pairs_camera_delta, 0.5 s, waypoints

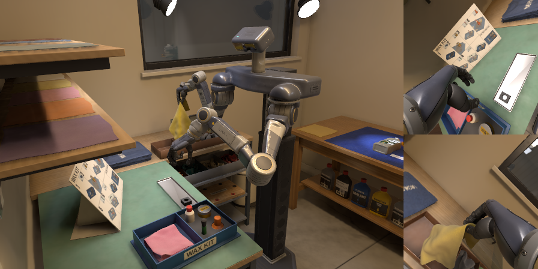R -137 -205 1811, -15 85 51, -70 -46 55, 0, tips 13 38 125, 26 48 125, 4 52 126, -10 43 56, -22 42 51. L -87 118 1215, 2 94 35, 100 -2 0, 40, tips 15 -19 124, 24 -74 126, 7 -75 125, -10 -40 66, -21 -39 59. Base. Camera 1576, -3 -94 -35

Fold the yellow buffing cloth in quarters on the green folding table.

R: position x=-41 y=+3 z=-63 rotation rx=+4.5 ry=-8.3 rz=+2.8 thumb thumb_x=+5 thumb_y=+26 thumb_z=-10 index index_x=-6 index_y=-12 index_z=-5 middle middle_x=+1 middle_y=-13 middle_z=-8 ring ring_x=+0 ring_y=+0 ring_z=+0 little little_x=+1 little_y=-1 little_z=+0 | L: position x=+0 y=-1 z=+0 grip=-1 thumb thumb_x=+0 thumb_y=+0 thumb_z=+0 index index_x=+0 index_y=+0 index_z=+0 middle middle_x=+0 middle_y=+0 middle_z=+0 ring ring_x=+0 ring_y=+0 ring_z=+0 little little_x=+1 little_y=+0 little_z=+0 | base forward=+0 left=+0 turn_left=+0.0
